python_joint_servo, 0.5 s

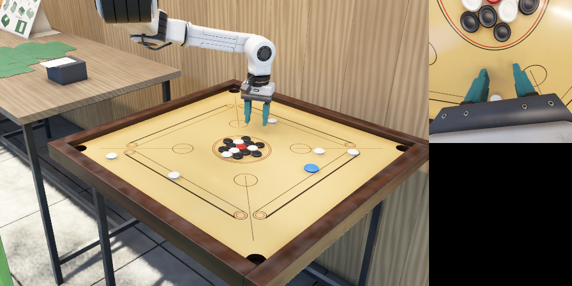R joints -55 68 99 79 -70 -78 -55, 824 89 45, -1 0 -100, -46 89 0, 46. Torso joints 433. Base. Camera -151 -767 626, 60 65 -46, 73 -68 0
arm.servo_j([-0.966, 1.194, 1.726, 1.375, -1.226, -1.361, -0.955])
arm.gripper.move(0.046)
torso.move(0.433)
base.move(0.000, 0.000, 0.000)

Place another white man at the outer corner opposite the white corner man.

arm.servo_j([-0.682, 1.211, 1.607, 0.814, -1.324, -1.301, -0.503])
torso.move(0.431)
